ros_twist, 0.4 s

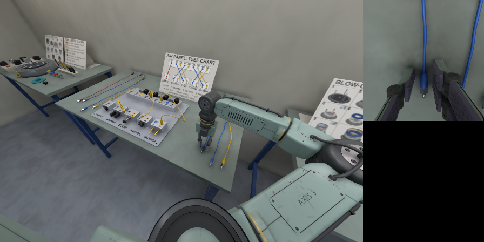R 608 23 840, -12 -5 -99, -14 -99 7, 26. Base. Camera 234 24 1354, 69 21 -69, 30 -95 0

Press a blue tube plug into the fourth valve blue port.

twist: {linear: {x: 0.000, y: 0.000, z: 0.000}, angular: {x: 0.01, y: -0.01, z: 0.00}}
gripper: {position: 0.000}
cmd_vel: {linear: {x: 0.000, y: 0.000}, angular: {z: 0.000}}
